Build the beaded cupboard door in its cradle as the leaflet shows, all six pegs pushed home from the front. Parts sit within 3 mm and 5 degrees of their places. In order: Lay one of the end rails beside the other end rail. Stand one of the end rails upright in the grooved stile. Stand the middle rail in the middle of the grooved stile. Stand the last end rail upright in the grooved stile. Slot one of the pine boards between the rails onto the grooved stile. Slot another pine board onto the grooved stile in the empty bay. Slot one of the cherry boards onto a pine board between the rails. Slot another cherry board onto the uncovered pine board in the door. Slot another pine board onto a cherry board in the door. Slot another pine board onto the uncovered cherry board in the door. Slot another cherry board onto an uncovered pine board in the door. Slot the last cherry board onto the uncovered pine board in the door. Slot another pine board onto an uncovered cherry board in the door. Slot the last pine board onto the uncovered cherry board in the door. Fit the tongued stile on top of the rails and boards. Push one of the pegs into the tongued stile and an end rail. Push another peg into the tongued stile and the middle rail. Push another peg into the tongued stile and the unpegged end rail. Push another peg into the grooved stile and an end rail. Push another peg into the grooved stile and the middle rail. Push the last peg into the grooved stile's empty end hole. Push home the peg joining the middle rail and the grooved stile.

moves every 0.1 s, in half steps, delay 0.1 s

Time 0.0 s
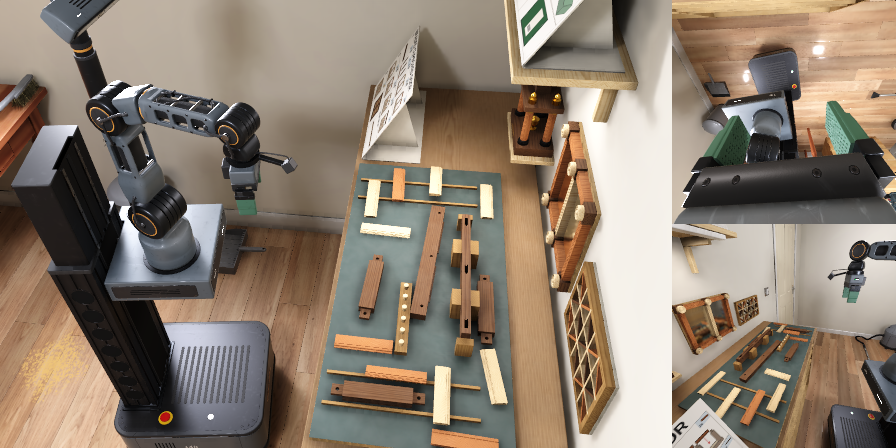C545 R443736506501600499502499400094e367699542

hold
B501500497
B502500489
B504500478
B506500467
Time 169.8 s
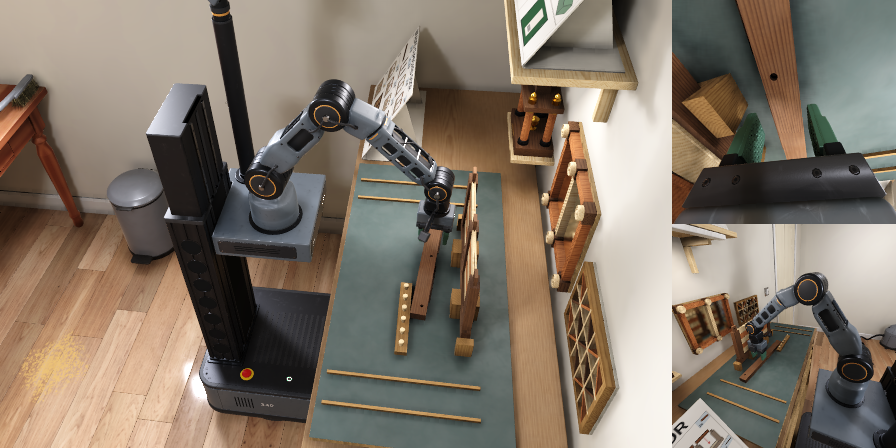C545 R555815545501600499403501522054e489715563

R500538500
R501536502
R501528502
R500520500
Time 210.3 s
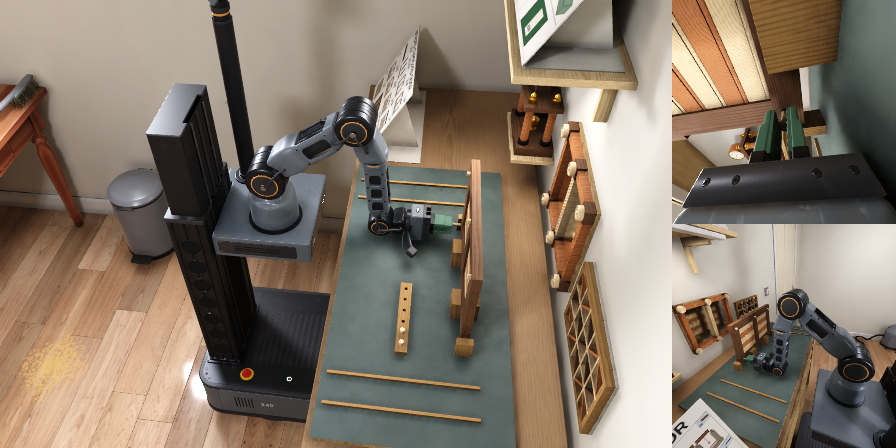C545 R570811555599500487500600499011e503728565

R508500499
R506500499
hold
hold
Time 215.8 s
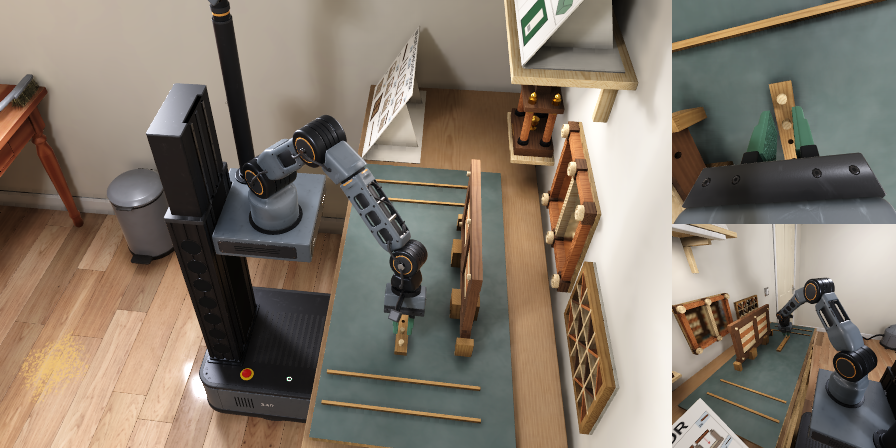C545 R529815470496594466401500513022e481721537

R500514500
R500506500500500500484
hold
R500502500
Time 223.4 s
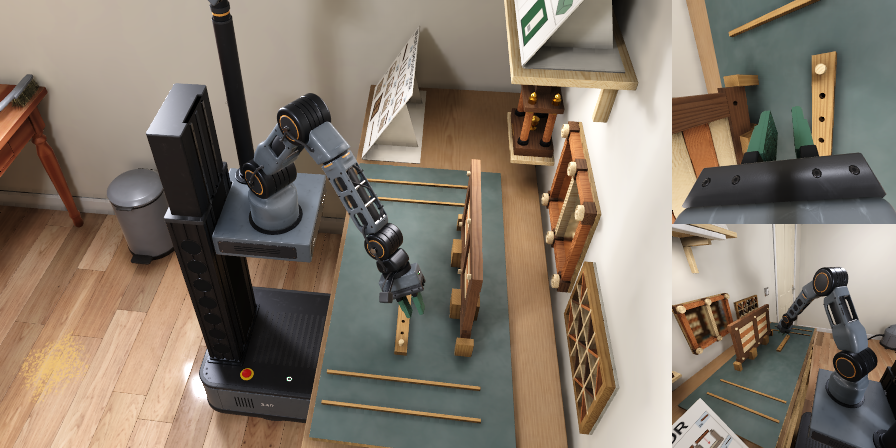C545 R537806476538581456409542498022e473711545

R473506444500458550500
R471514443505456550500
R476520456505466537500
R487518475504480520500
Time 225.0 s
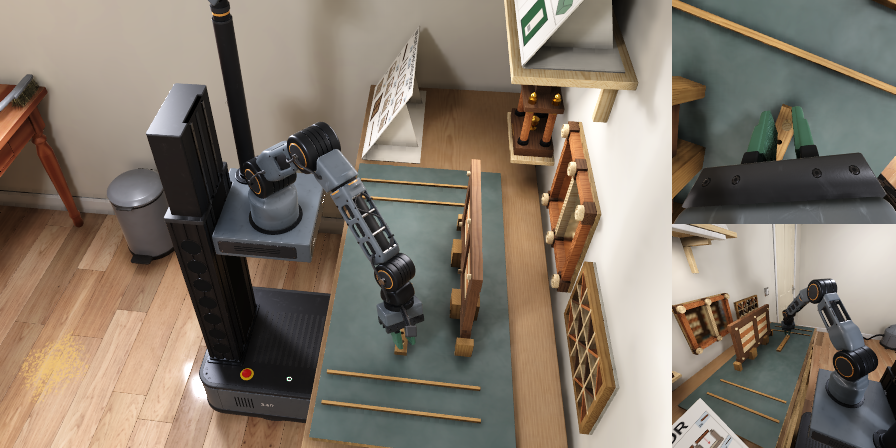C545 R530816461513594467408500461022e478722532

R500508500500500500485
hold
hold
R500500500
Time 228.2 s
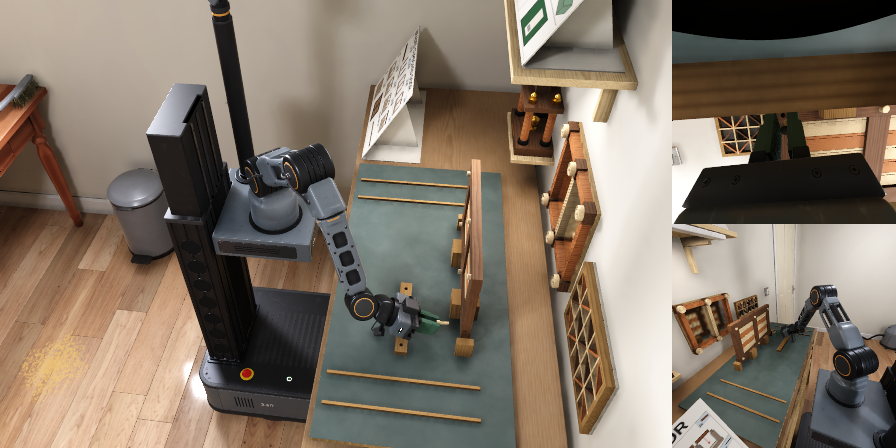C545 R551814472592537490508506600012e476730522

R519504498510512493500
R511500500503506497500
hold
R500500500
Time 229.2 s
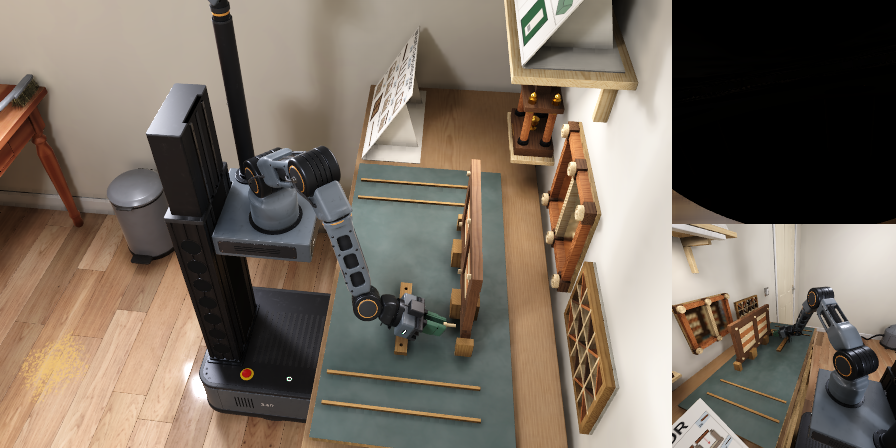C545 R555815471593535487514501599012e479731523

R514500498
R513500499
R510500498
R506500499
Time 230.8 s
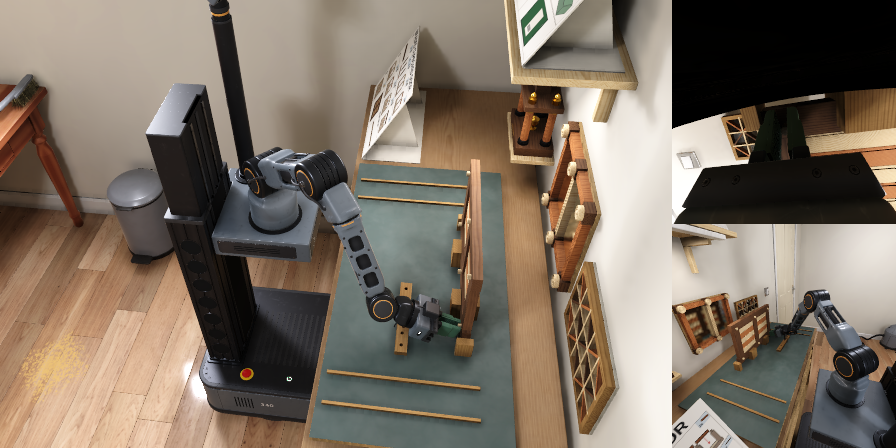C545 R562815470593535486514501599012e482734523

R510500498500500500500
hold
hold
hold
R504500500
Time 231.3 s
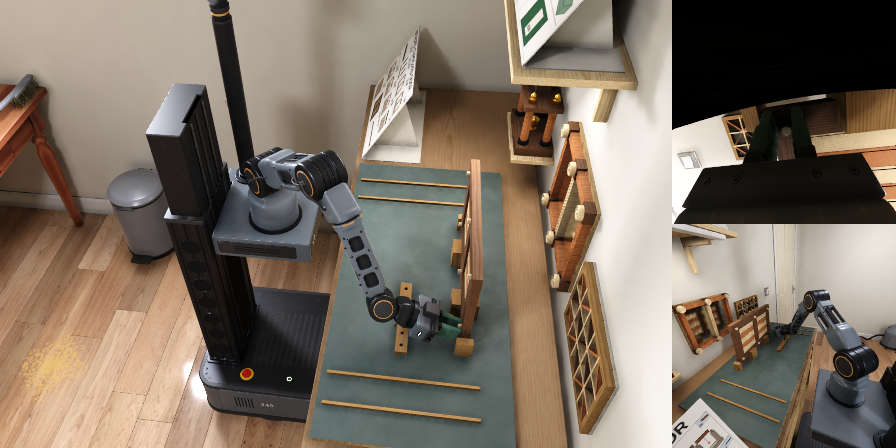C545 R563815470593535487514501599020e482734523

R498500501
R486500502
R473500503
R475498502
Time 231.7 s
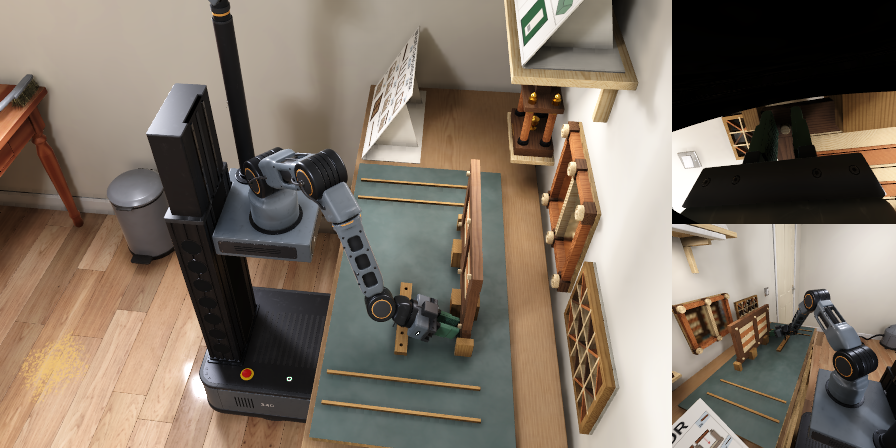C545 R560815471593535487514501599020e481733523

R482500504
R492500501
hold
hold
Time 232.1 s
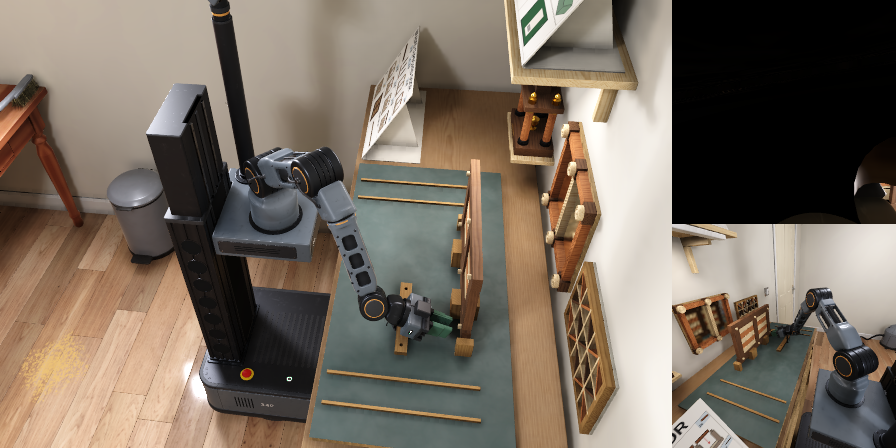C545 R557815471593535487514501599020e480732523

hold
R493490514506502499500
R488478532515504495481
R485464561531504491500
R491460589545504487500
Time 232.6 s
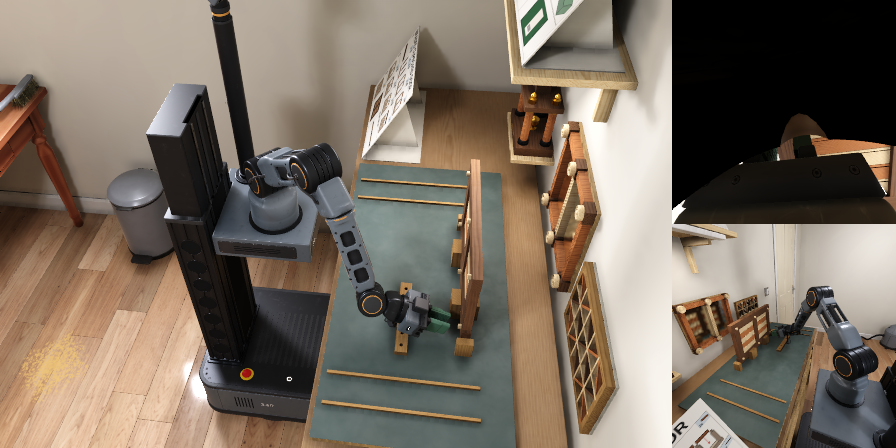C545 R555811476593534488516492598020e478727527

R501470611555502487500
R512488621561498489500
R524512614560494491500
R532526602555492496500
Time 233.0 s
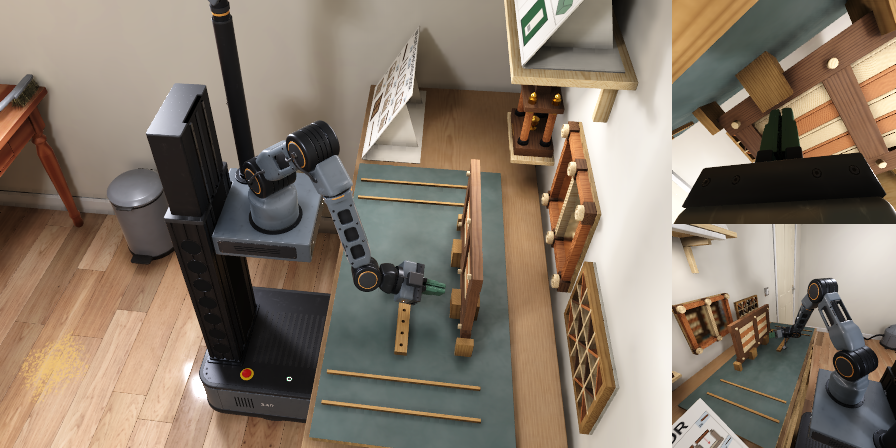C545 R557806500596528500514451586000e480721535

R531528571540494498500
R525520542523496498500
R512512519510496498500
hold
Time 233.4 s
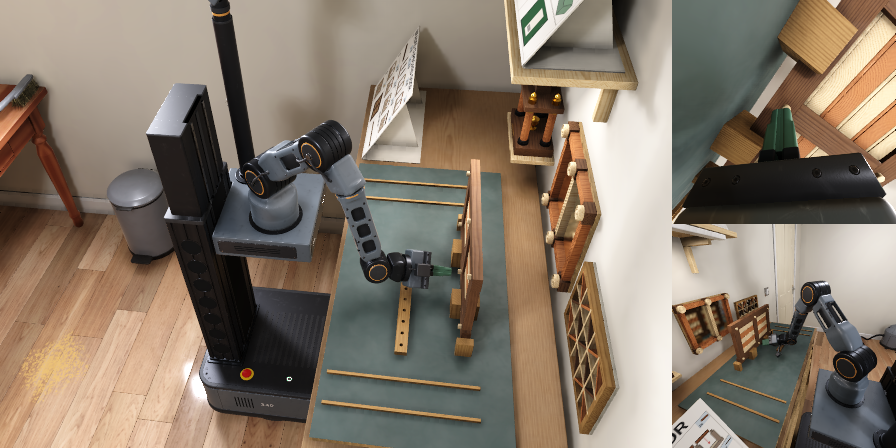C545 R563812514596525511510430571000e486725536

hold
hold
R505498498
R510498498
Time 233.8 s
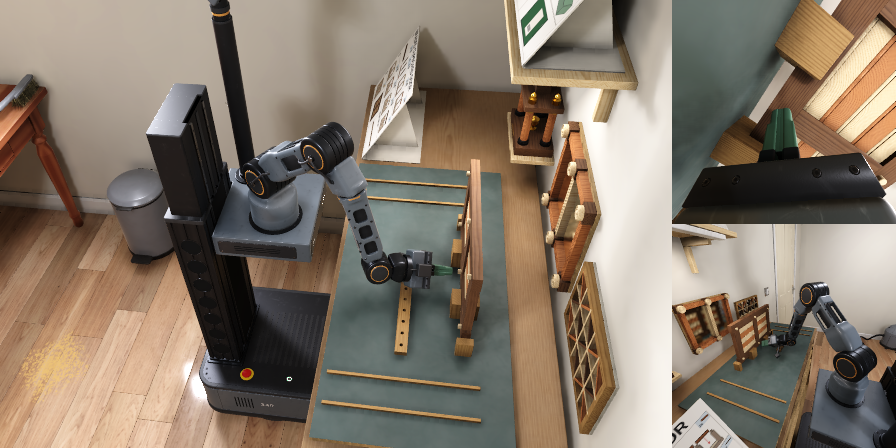C545 R563812514596524511509430571000e486725536

R516500497
R521500497
R519500498
R517500499
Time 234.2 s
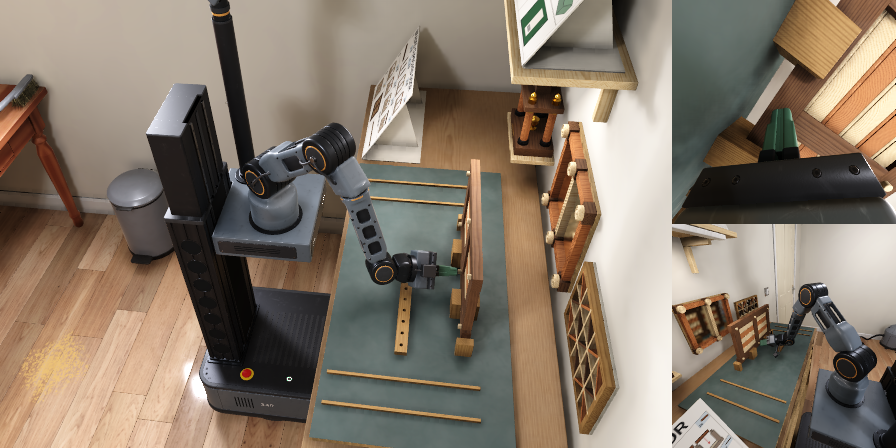C545 R567812513596524511509430571000e487726536

R513500499
R508500499
R505500498
R499500498
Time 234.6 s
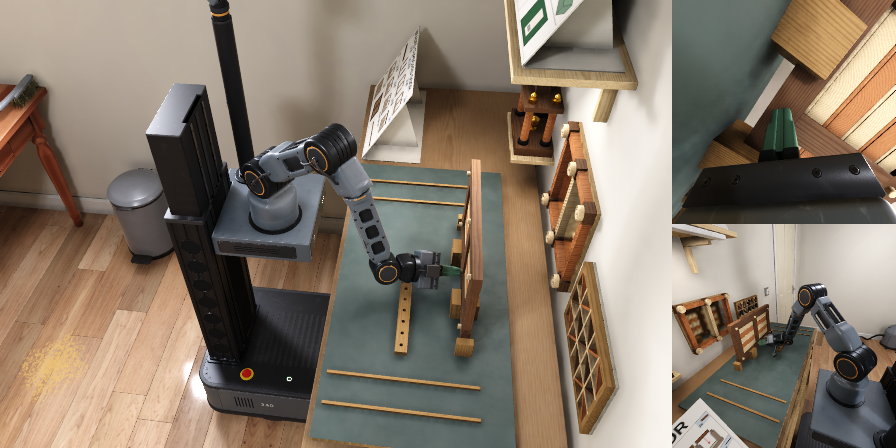C545 R568812513596525511509430571000e488726536

R483500501
R463498505
R440486509501502502500
R425472509503502503540
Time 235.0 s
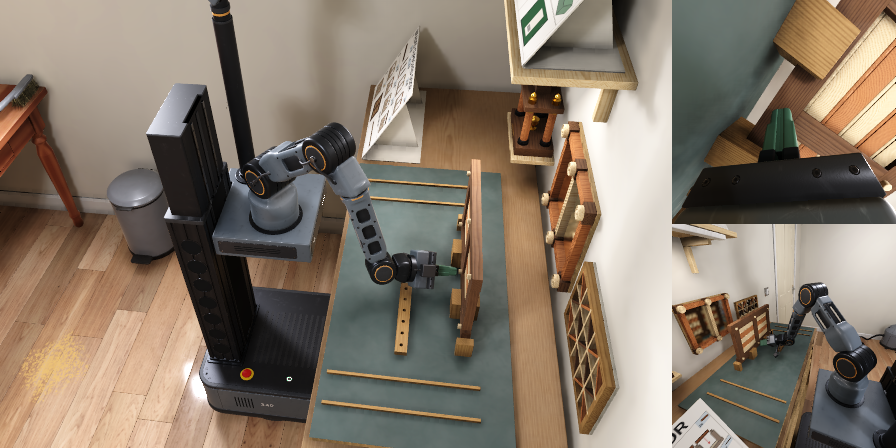C545 R564812514596524511509430571000e486725536

R417446510505500502500
R418422512505500502500
R425404513
R437400510497498499500
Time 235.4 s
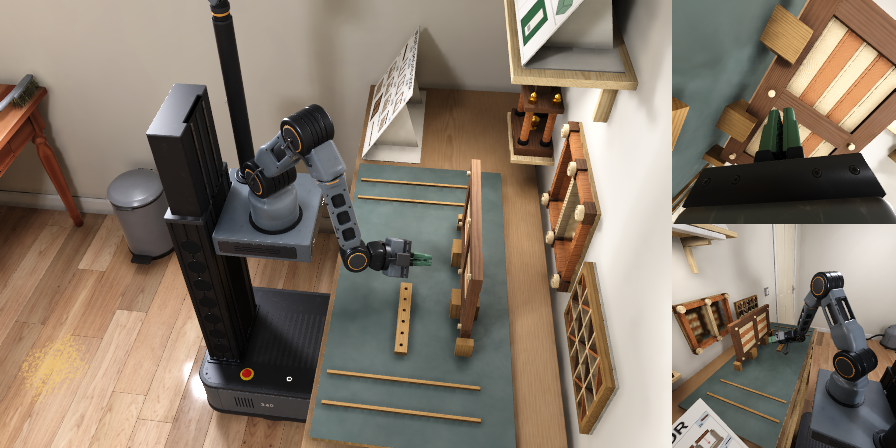C545 R544798516596526511512428568013e467709545

R458420508497498497500
R476446504497498497500
R492472501
hold
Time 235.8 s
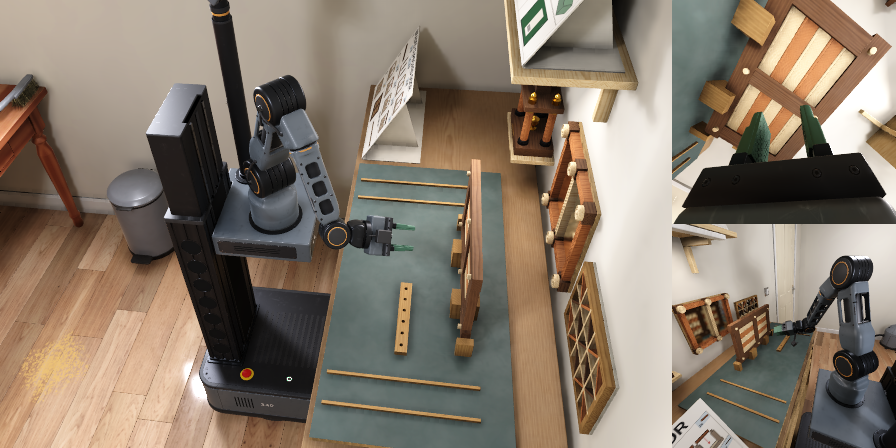C545 R536782518596525511510430570040e457703555

hold
R500500500
hold
hold
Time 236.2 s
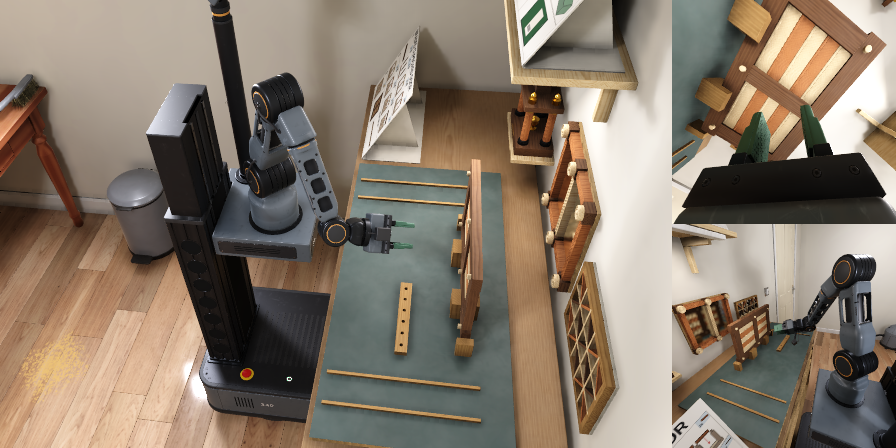C545 R536782518596525511510429570040e457703555

hold
hold
hold
hold
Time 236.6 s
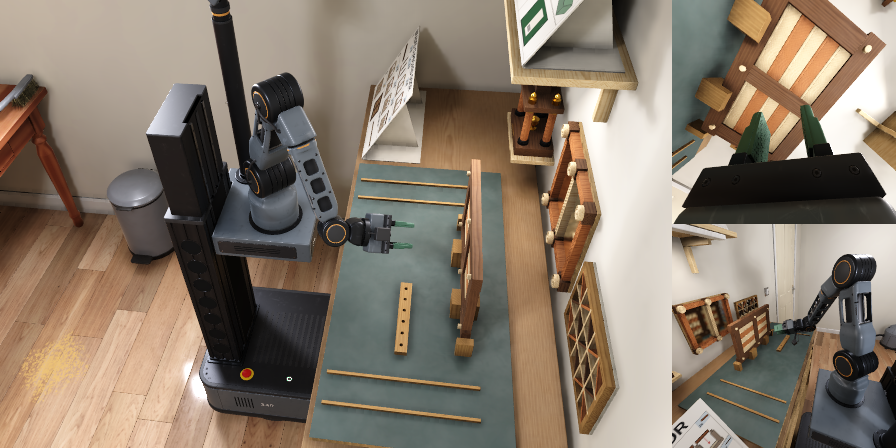C545 R536782518596525511510429570040e457703555

hold
hold
hold
hold
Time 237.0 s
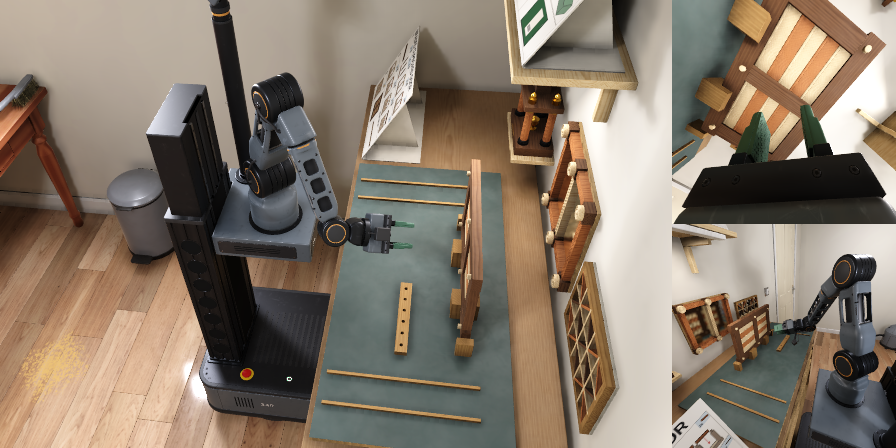C545 R536782518596525511510429570040e457703555

done
